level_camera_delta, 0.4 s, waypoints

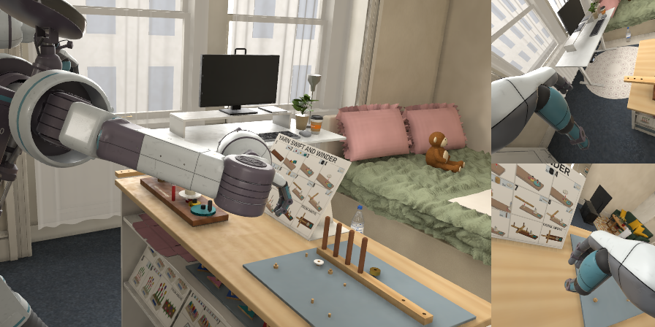R 115 625 1556, 2 100 3, 99 -2 10, 37, tips 22 29 154, 33 86 155, 9 87 154. L -686 374 2094, 0 100 0, -19 0 -98, 119, tips 21 14 152, 30 -130 154, 6 -130 154. Base. Camera 755, 2 29 96, 100 -7 0

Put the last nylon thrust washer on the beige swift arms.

R616535405498545502501t500500500i500501501m500501500 L500500500500500500500 B500500500
